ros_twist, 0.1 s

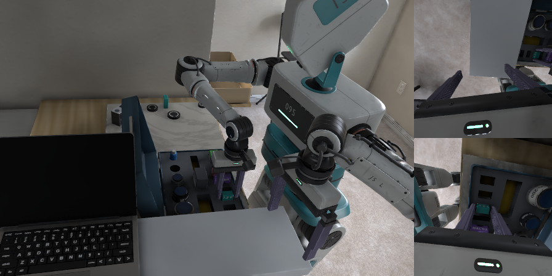R 321 12 936, 0 0 -100, 98 -21 0, 47. L 350 320 1147, 0 0 -100, 0 -100 0, 128. Base. Camera 770 664 1749, -38 -70 -61, -91 40 10

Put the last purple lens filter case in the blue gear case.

right_twist: {linear: {x: 0.023, y: -0.077, z: 0.156}, angular: {x: 0.05, y: -0.07, z: 0.08}}
right_gripper: {position: 0.047}
left_twist: {linear: {x: 0.000, y: 0.000, z: 0.000}, angular: {x: 0.00, y: 0.00, z: 0.00}}
left_gripper: {position: 0.128}
cmd_vel: {linear: {x: 0.000, y: 0.000}, angular: {z: 0.00}}
